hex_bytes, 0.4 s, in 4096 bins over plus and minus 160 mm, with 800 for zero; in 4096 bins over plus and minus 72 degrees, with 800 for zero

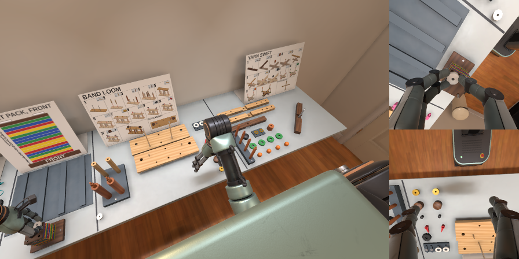R 71 651 324, 0 100 0, -92 0 -38, 126, tips 0 -75 146, 12 74 147, -12 74 147. L -561 686 90, 0 100 0, 78 0 -62, 14, tips 0 16 145, 12 -16 146, -12 -14 146. Base. Camera 787, 0 80 60, 100 0 0

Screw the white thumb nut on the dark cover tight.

8008008008008008000008008008008008008008008008007F57F57F6805801D55FFF8007FF80C80081A7F180080A7F5800800800
